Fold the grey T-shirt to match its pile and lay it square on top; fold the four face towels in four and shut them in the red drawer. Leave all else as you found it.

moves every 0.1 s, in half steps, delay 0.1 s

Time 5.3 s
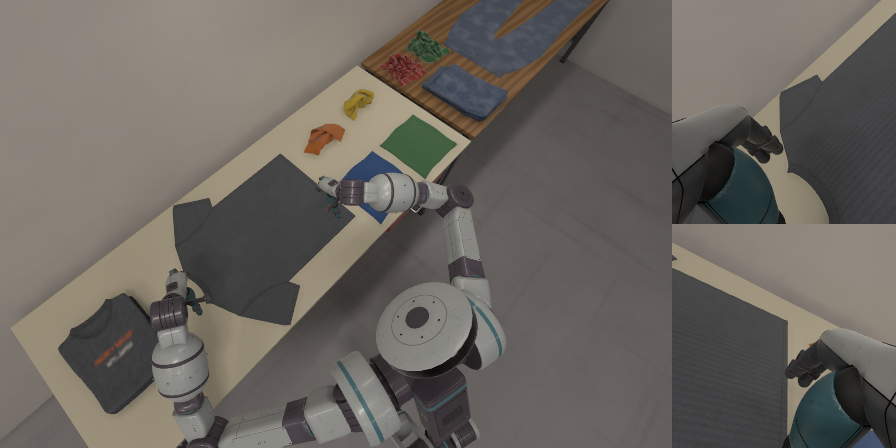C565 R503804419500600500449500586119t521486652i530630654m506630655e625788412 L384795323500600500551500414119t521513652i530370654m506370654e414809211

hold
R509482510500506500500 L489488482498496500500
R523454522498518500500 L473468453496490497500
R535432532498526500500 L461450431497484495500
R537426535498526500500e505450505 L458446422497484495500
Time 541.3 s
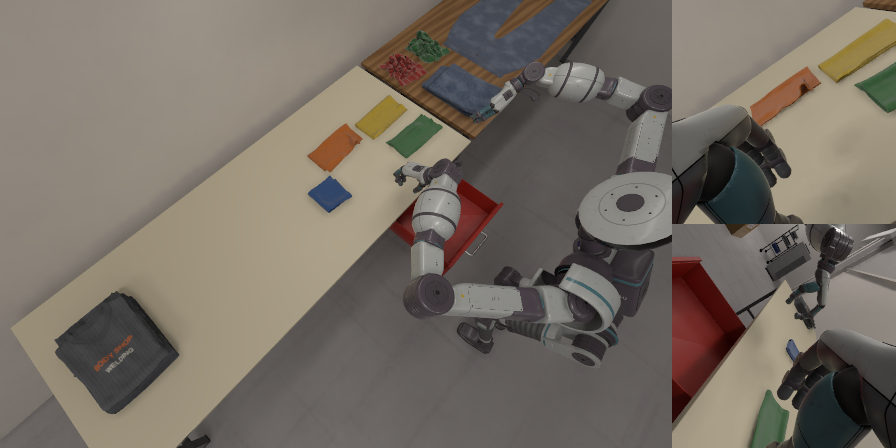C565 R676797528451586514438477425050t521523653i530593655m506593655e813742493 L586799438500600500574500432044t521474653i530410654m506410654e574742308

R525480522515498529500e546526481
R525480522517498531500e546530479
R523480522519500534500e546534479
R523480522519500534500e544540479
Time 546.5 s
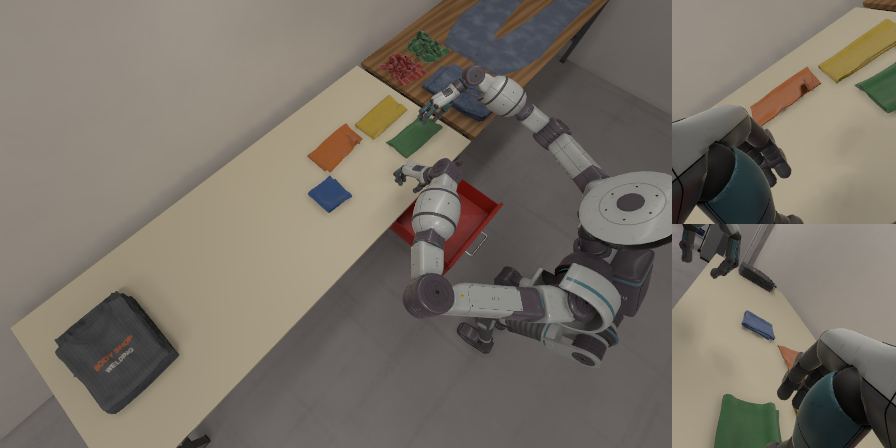C565 R621807530474596488413472460050t521523653i530593655m506593655e752796502 L586799438500600500574500432044t521474653i530410654m506410654e574742308

R513486496508482489500e487458508
R513482496508484489500e487458506
R514484498506486489500e489460506
R514484498506486491500e489462506
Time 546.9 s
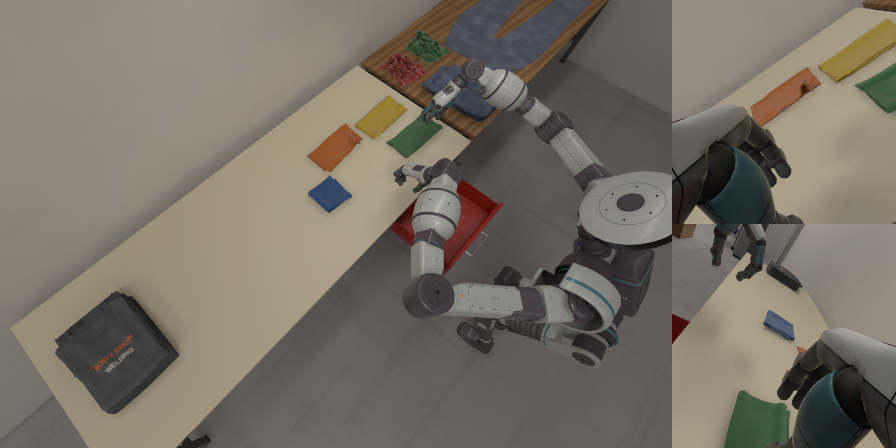C565 R624804529483598491417481448050t521523653i530593655m506593655e749787504 L586799438500600500574500432044t521474653i530410654m506410654e574741308

R514484500506486491500e491466505
R514482502505488493500e491466503
R514484502505490493500e494470501
R514482502505490493500e494470501
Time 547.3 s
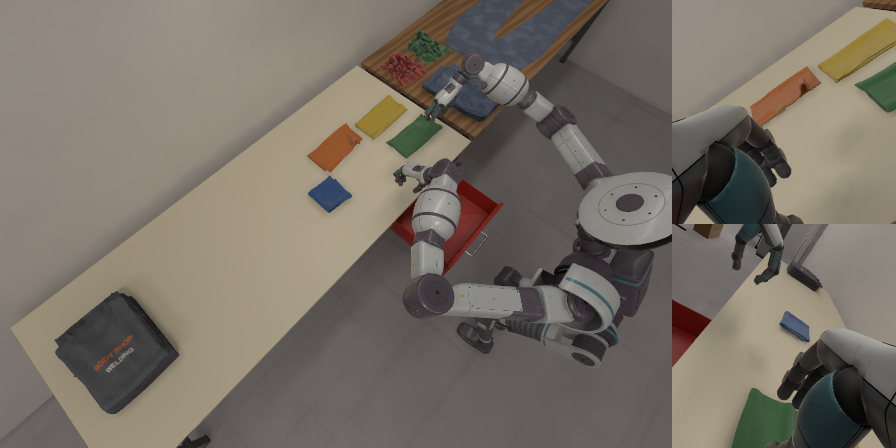C565 R627801530489599493421487440050t521523653i530593655m506593655e748780505 L586799438500600500574500432044t521474653i530410654m506410654e574742308

R514488500503490492500e494476501
R512486502503492494500e496476501
R510488504503494494500e498478502
R512488504503494494500e496478501
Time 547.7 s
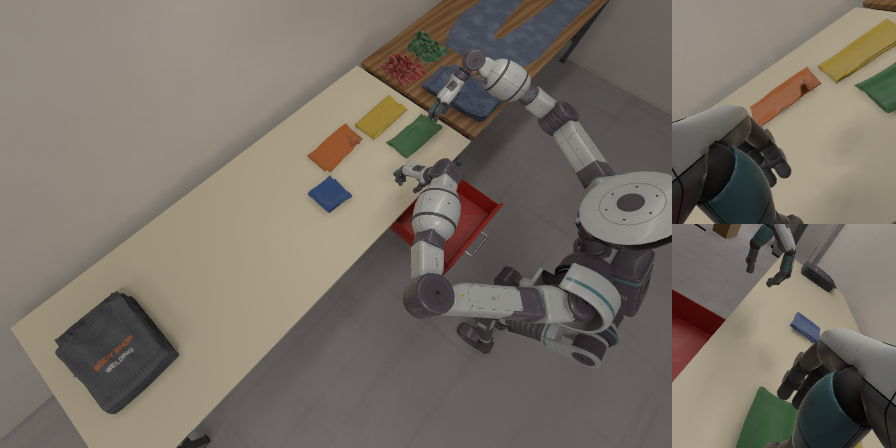C565 R630798530494600496424492435050t521523653i530593655m506593655e747775505 L586799438500600500574500432044t521474653i530410654m506410654e574742308

R510492502503494496500
R508488501502496498500
R508496499501496496500
R506494501
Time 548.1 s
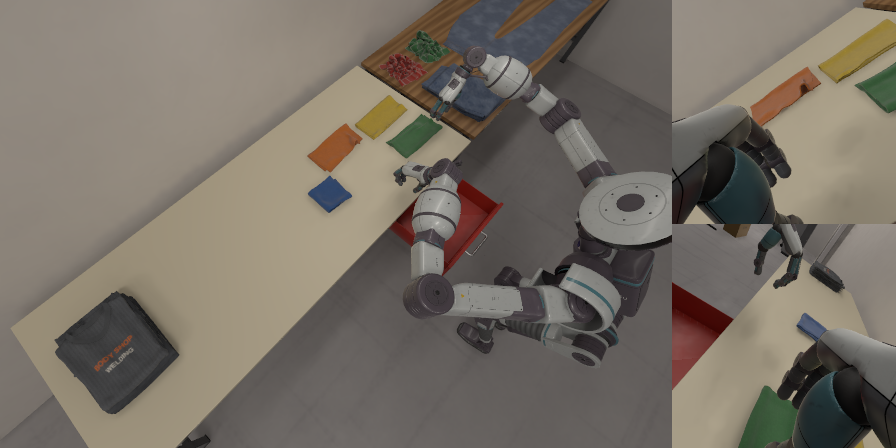C565 R632796531496600497426495433050t521523653i530593655m506593655e746772506 L586799438500600500574500432044t521474653i530410654m506410654e574742308

R502496502500498498500
hold
R500500500
hold
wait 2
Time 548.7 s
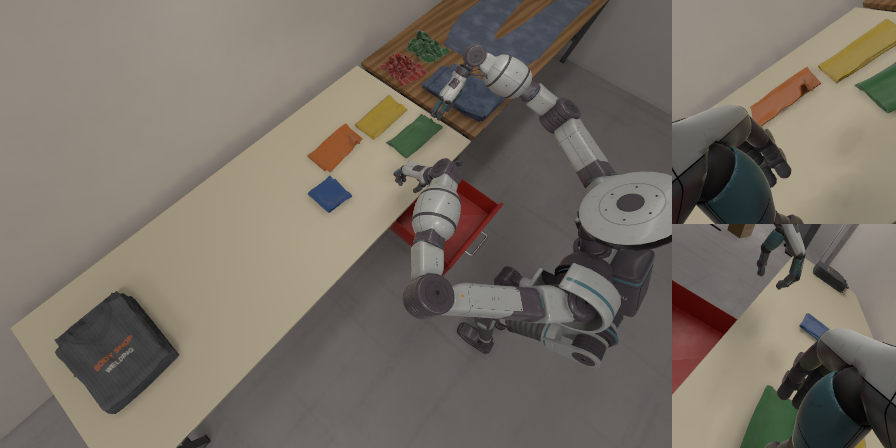C565 R633796531498600497427496432050t521523653i530593655m506593655e746771505 L586799438500600500574500432044t521474653i530410654m506410654e574742308

hold
hold
R502498498
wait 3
R487514504e490496498 L496500475500514500500
